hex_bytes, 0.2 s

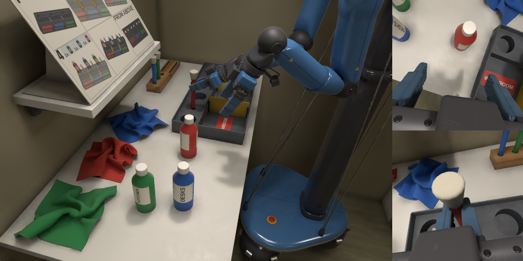R 9 559 999, -82 53 21, 25 0 97, 17. L 103 470 742, -47 88 4, 8 0 100, 94. Base. Camera 704, 2 62 79, 100 -3 0

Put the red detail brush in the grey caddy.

7DC802807800800800FFF800800800800800800000800800800
